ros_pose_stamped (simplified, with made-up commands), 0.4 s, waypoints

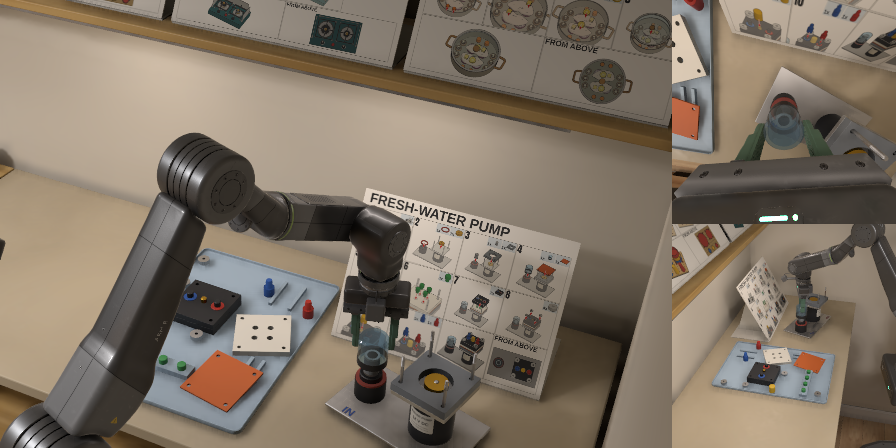R 525 -354 139, 0 0 -100, 12 -99 0, 52. Base. Camera -711 -540 1219, 81 17 -56, 23 -97 4
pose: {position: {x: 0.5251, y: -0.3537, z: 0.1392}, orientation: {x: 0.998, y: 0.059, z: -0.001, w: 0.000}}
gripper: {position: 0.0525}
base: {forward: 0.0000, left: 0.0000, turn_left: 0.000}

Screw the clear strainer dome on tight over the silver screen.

pose: {position: {x: 0.5240, y: -0.3534, z: 0.1126}, orientation: {x: 0.998, y: 0.059, z: -0.001, w: 0.000}}
gripper: {position: 0.0360}
